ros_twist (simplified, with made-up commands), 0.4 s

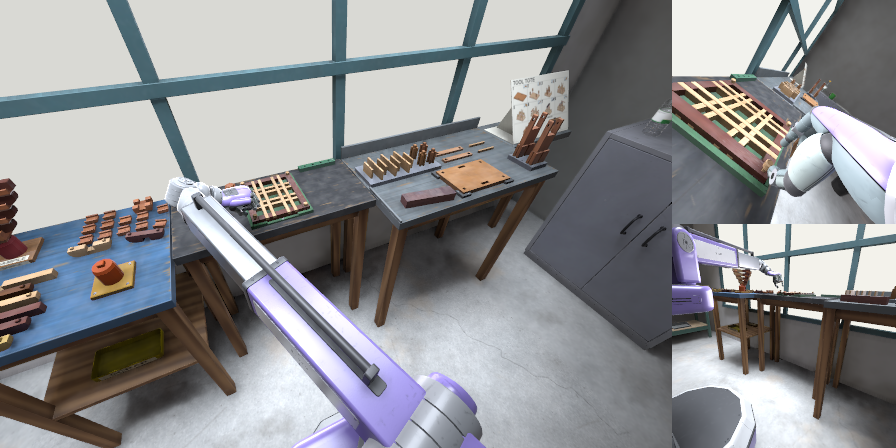R 792 107 896, 15 -30 -94, 13 -94 32, 16, tips 15 24 122, 15 72 123, 6 36 87, -9 31 78, -18 32 70. Base. Camera 32 138 1487, 67 -30 -68, -41 -91 0

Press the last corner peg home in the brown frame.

twist: {linear: {x: 0.000, y: 0.000, z: 0.000}, angular: {x: 0.00, y: 0.00, z: 0.00}}
gripper: {position: 0.032}
thumb: {thumb_x: 0.099, thumb_y: 0.178, thumb_z: -0.106}
index: {index_x: 0.022, index_y: 0.151, index_z: -0.073}
middle: {middle_x: -0.007, middle_y: 0.266, middle_z: 0.033}
ring: {ring_x: -0.021, ring_y: 0.237, ring_z: 0.067}
little: {little_x: -0.052, little_y: 0.169, little_z: 0.063}
cmd_vel: {linear: {x: 0.000, y: 0.000}, angular: {z: 0.000}}
